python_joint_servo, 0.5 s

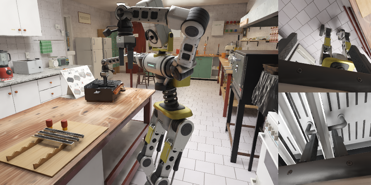R joints 72 96 -88 54 -79 76 -14, 242 -733 129, 4 -3 -100, 48 88 0, 30. L joints -23 135 55 107 136 -97 49, 341 216 427, 0 0 -100, 0 -100 0, 110. Torso joints 444. Base. Camera 596 999 527, -36 -89 -27, -93 38 -1
right.servo_j([1.263, 1.678, -1.536, 0.949, -1.374, 1.321, -0.244])
right.gripper.move(0.030)
left.servo_j([-0.393, 2.348, 0.959, 1.860, 2.370, -1.692, 0.863])
left.gripper.move(0.110)
torso.move(0.444)
base.move(0.000, 0.000, 0.000)

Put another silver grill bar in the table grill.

right.servo_j([1.300, 1.688, -1.322, 1.106, -1.531, 1.599, 0.122])
left.servo_j([-0.394, 2.349, 0.959, 1.858, 2.370, -1.692, 0.863])
